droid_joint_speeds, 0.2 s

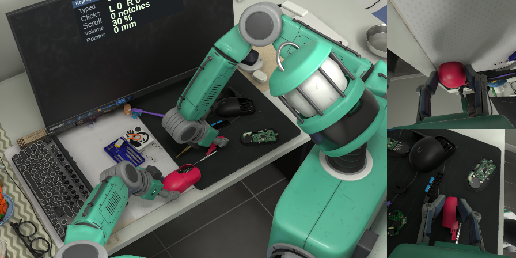R joints 111 -1 36 92 -63 -80 -4, 445 -200 770, -19 -63 -75, -96 29 0, 28. L joints 91 28 67 95 -55 -40 -61, 470 28 772, -17 -61 -77, 96 -27 1, 54. Torso joints 229. Base. Camera -86 709 2050, 37 -53 -76, -83 -56 -1

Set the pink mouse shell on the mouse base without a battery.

[0.00, 0.00, 0.00, 0.00, 0.00, 0.00, 0.00, 0.79, 0.00, 0.00, 0.00, 0.00, 0.00, 0.00, 0.00, 0.58, 0.000, 0.000, 0.000, 0.00]
